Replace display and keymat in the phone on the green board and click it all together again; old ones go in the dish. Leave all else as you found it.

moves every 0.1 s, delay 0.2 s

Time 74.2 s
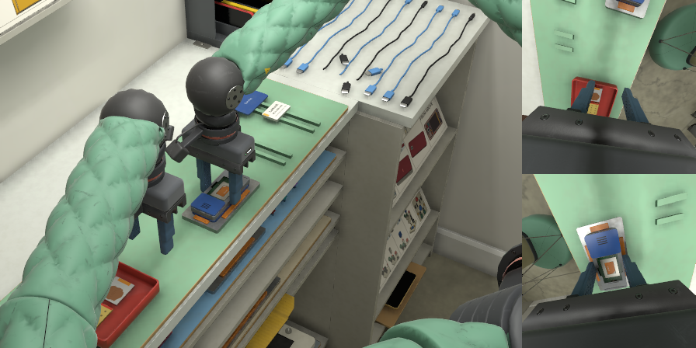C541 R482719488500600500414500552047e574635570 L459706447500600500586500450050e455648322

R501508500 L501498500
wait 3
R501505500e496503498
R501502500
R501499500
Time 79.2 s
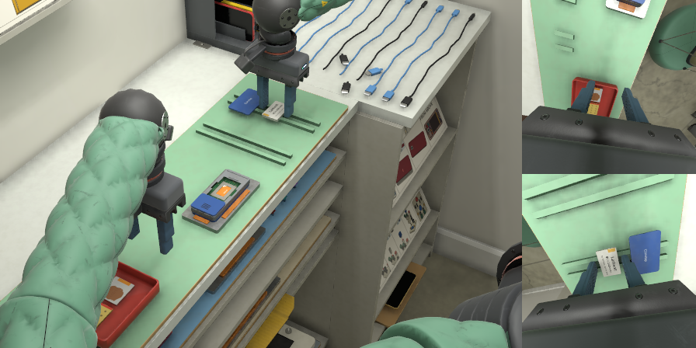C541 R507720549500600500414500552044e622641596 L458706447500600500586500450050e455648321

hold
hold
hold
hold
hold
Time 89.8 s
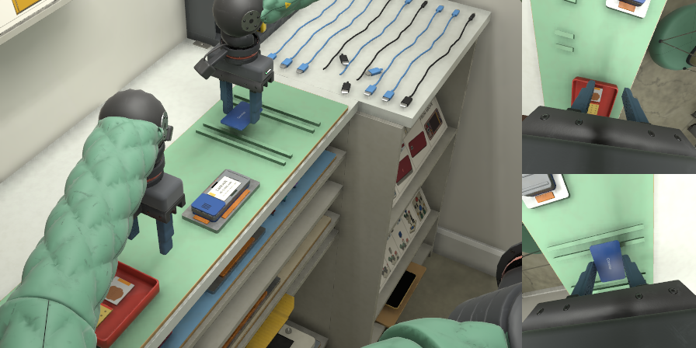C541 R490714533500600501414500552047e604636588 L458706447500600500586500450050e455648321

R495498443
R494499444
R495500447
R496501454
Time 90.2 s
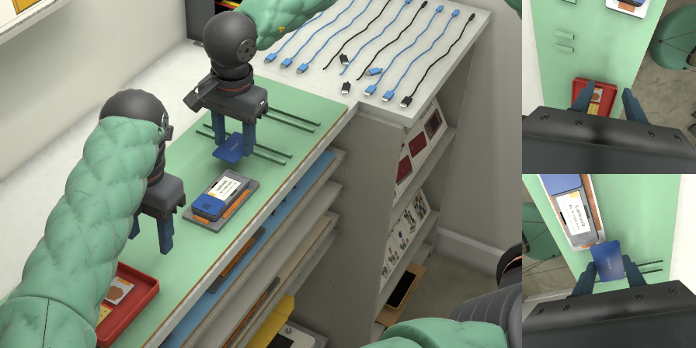C541 R487713509500600501414500552047e591633580 L458706447500600500586500450050e455648322

R498502469e478501485
R500503485
R501502495
hold
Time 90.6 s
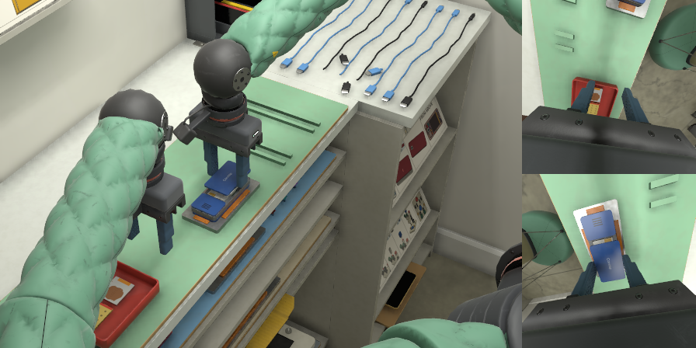C541 R485715493500600501414500552047e580632572 L458706447500600500586500450050e455648322

hold
hold
R501501500
R501503500
R501503499
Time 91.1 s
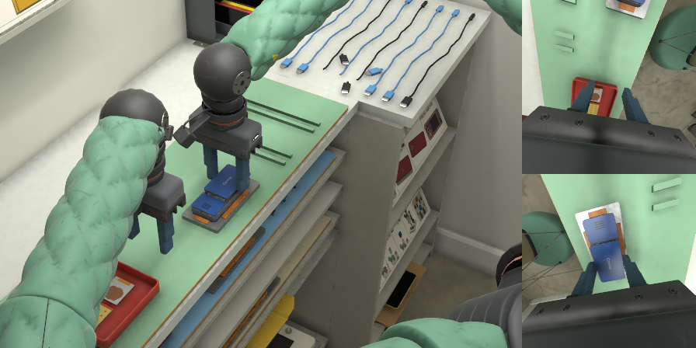C541 R485715492500600500414500552047e579632572 L458706447500600500586500450050e455648322

hold
R501499499
R501500499
hold
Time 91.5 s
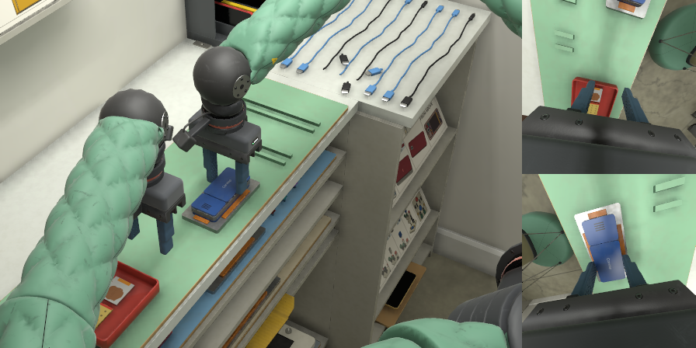C541 R485717492500600500414500552047e578632572 L458706447500600500586500450050e455648322

hold
hold
R501499500500500500510
R501499500500500500507
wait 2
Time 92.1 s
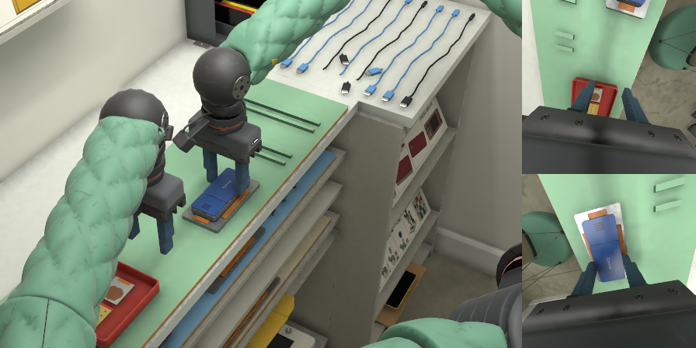C541 R485717492500600501414500552047e578632572 L458706447500600500586500450050e455648322

R501496500
R502493501
R502492502
R502493501
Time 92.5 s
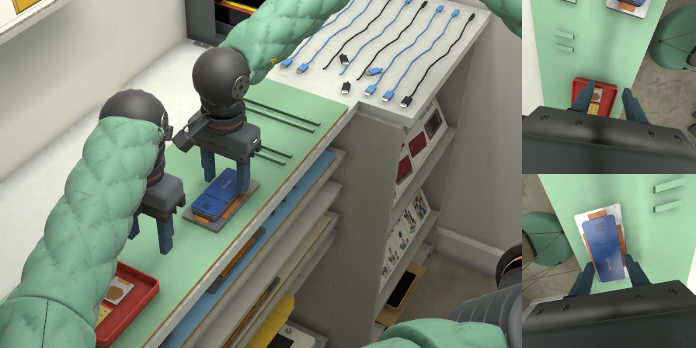C541 R485717492500600501414500552054e578632572 L458706447500600500586500450050e455648322

hold
hold
R501499500499500501468
hold
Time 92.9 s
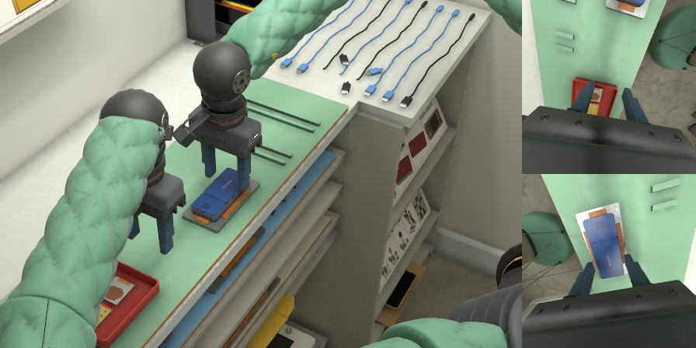C541 R485715492500600501414500552054e579631572 L458706447500600500586500450050e455648322

R502498500500500500500
hold
hold
R501502500
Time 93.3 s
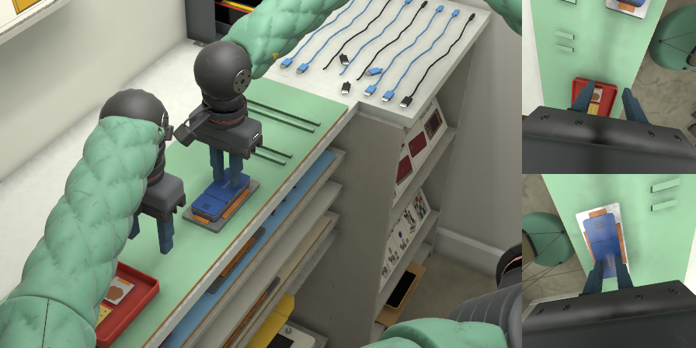C541 R485715492500600500414500552022e579632572 L458706447500600500586500450050e455648322

R501504500
R501505500
R501504499
R501503499
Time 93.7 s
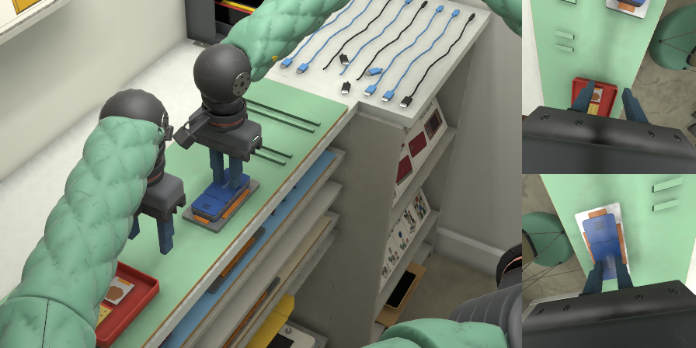C541 R485716492500600500414500552022e579632572 L458706447500600500586500450050e455648322

R501505499
R501506499
R501507499
hold
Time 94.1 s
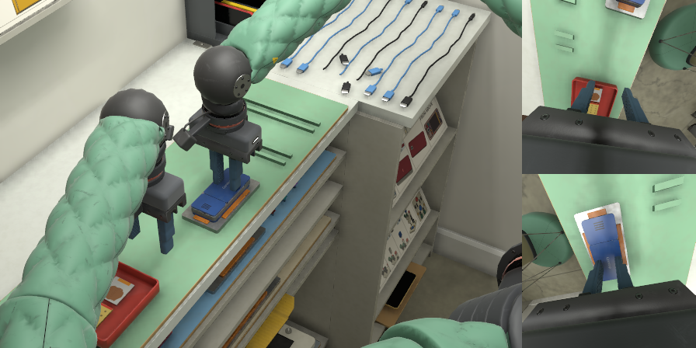C541 R485717492500600500414500552022e578633572 L459706447500600500586500450050e455648322

R501507500
R501507499
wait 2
R501504499
R501501499
R501499499
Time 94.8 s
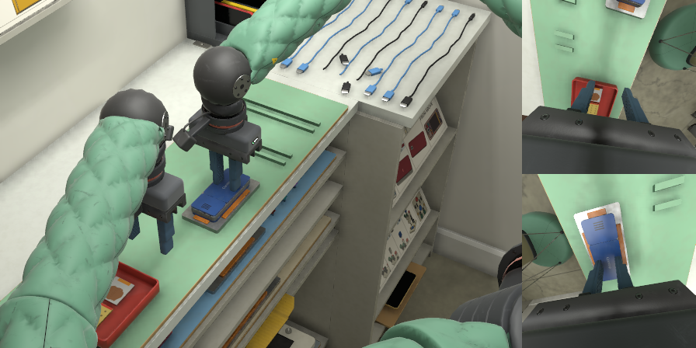C541 R485717492500600500414500552022e578633572 L458706447500600500586500450050e454648322

R502495500
R502490500
R502483501500500501536
R504477504e505492500
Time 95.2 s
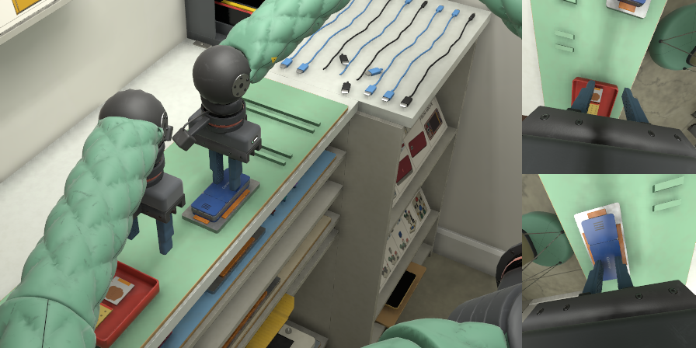C541 R485716492500600500414500552022e578633572 L458706447500600500586500450050e455648322

R507474509e509490502
R509472512
R508471513
R507473511
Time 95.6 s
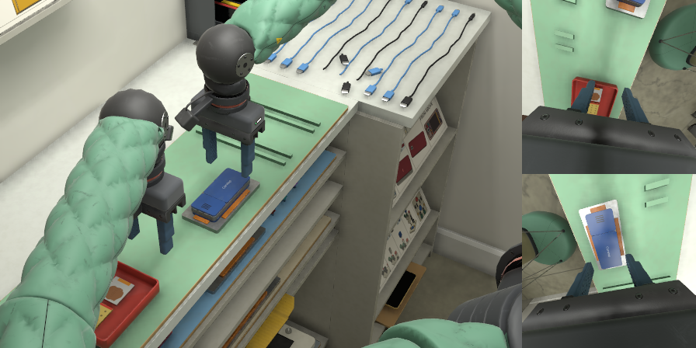C541 R486707494500600500414499552058e582628573 L458706447500600500586500450050e455648322

R506477509
R504486505
R503495501
R502499500
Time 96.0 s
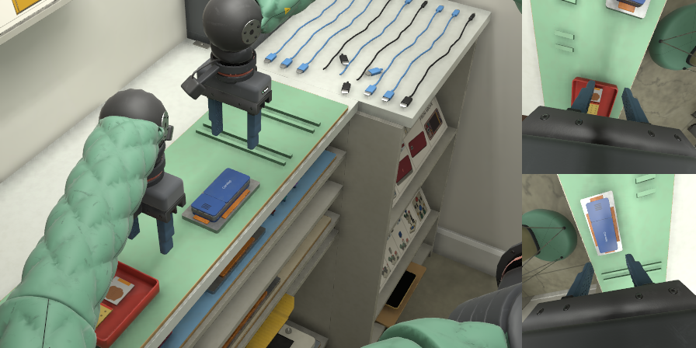C541 R489697499499600500414499552058e588624575 L458706447500600500586500450050e455648322

hold
hold
hold
hold
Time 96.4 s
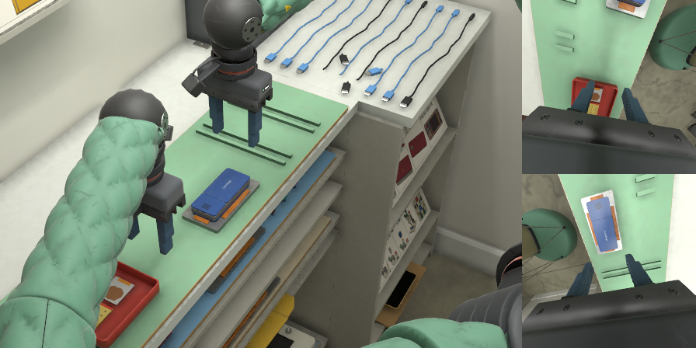C541 R489697499500600500414500552058e589624575 L458706447500600500586500450050e455648322

hold
hold
hold
hold
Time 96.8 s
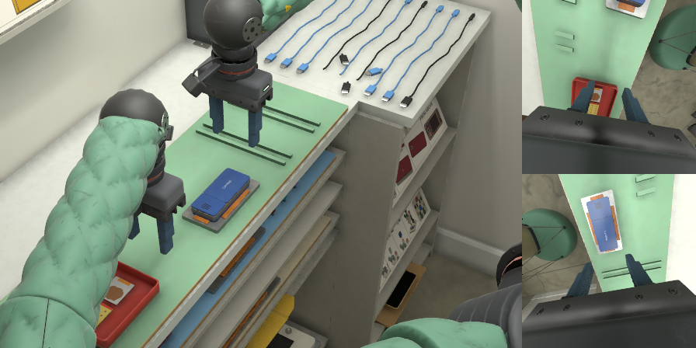C541 R489697499500600500414500552058e589624575 L458706447500600500586500450050e455648322

done
